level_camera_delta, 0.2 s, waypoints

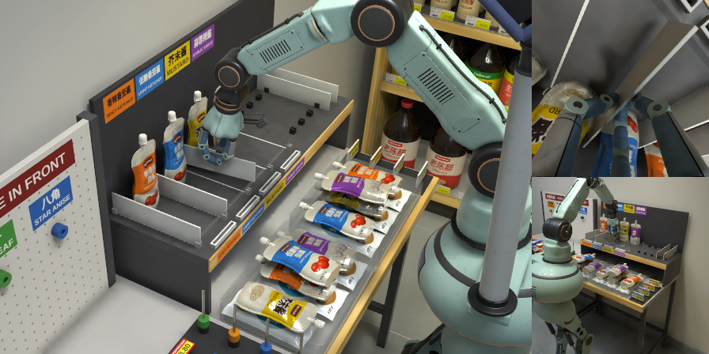R -75 981 1387, -17 98 7, -34 1 -94, 0, tips 0 -9 146, 4 4 146, -6 4 145. Base. Camera 1214, 3 60 80, 100 -4 0

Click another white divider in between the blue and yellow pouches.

R498502495500510500542t500530478i468479465m534479464 B500500500
